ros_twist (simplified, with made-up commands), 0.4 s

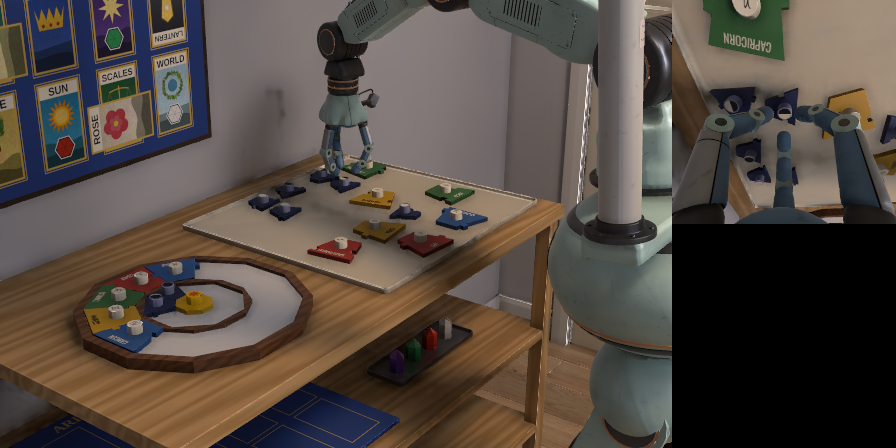R 652 -154 51, 0 1 -100, -84 55 0, 30, tips 0 -23 146, 20 11 146, -20 11 146. Base. Camera -548 1357 707, 58 -72 -37, -78 -62 -1

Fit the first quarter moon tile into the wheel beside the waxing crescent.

twist: {linear: {x: -0.001, y: 0.000, z: -0.012}, angular: {x: 0.00, y: 0.00, z: 0.00}}
gripper: {position: 0.029}
thumb: {thumb_x: 0.000, thumb_y: 0.000, thumb_z: 0.000}
index: {index_x: 0.000, index_y: 0.000, index_z: 0.000}
middle: {middle_x: 0.000, middle_y: 0.000, middle_z: 0.000}
cmd_vel: {linear: {x: 0.000, y: 0.000}, angular: {z: 0.000}}
